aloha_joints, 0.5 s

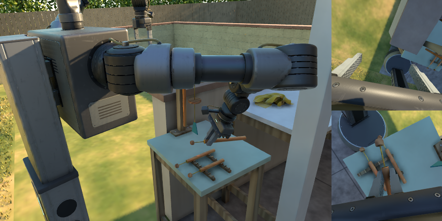R joints 89 46 -114 112 -49 12 -2, 423 -213 136, -18 42 -89, 44 84 31, 15. L joints 142 31 -135 90 -78 42 137, 530 345 470, 0 0 -100, 0 -100 0, 110. Torso joints 737. Base. Camera -205 -739 631, 57 72 -40, 77 -64 -5
[2.472, 0.540, -2.357, 1.579, -1.353, 0.737, 2.385, 1.00, 1.561, 0.804, -1.991, 1.953, -0.862, 0.204, -0.026, 0.13, 0.737, 0.000, 0.000, 0.000]

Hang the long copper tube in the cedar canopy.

[2.472, 0.540, -2.357, 1.579, -1.353, 0.736, 2.386, 1.00, 1.481, 0.777, -1.876, 1.681, -0.681, 0.485, 0.065, 0.00, 0.738, 0.000, 0.000, 0.000]
